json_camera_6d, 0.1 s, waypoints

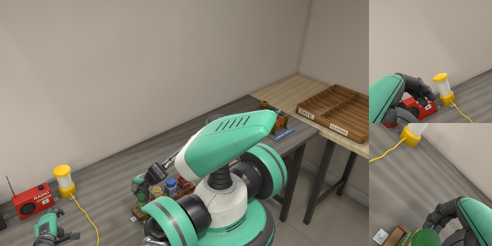R -180 313 1380, 1 84 55, -70 -38 60, 35, tips 15 21 124, 24 71 125, 6 72 125, -10 42 56, -22 42 51. L -418 349 1119, 8 33 94, 46 82 -33, 60, tips 15 -9 124, 24 -84 126, 6 -84 125, -10 -40 66, -22 -39 60. Base. Camera 1130, 0 -83 -56
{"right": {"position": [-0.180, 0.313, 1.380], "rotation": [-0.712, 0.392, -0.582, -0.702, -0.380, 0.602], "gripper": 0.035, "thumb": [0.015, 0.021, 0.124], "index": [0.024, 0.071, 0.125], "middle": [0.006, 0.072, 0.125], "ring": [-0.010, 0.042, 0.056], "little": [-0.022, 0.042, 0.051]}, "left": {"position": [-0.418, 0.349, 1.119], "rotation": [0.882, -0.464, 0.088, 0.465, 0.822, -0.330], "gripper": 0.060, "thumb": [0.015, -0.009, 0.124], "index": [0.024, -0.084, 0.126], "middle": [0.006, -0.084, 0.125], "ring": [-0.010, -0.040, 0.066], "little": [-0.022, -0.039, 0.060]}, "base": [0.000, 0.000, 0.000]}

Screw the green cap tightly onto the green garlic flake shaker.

{"right": {"position": [-0.179, 0.313, 1.381], "rotation": [-0.940, 0.210, -0.270, -0.341, -0.512, 0.788], "gripper": 0.021, "thumb": [0.019, 0.059, 0.110], "index": [0.022, 0.050, 0.119], "middle": [0.006, 0.053, 0.118], "ring": [-0.010, 0.042, 0.056], "little": [-0.022, 0.042, 0.051]}, "left": {"position": [-0.419, 0.349, 1.119], "rotation": [0.888, -0.453, 0.082, 0.452, 0.826, -0.337], "gripper": 0.061, "thumb": [0.015, -0.009, 0.124], "index": [0.024, -0.084, 0.126], "middle": [0.006, -0.084, 0.125], "ring": [-0.010, -0.041, 0.065], "little": [-0.021, -0.039, 0.060]}, "base": [0.000, 0.000, 0.000]}
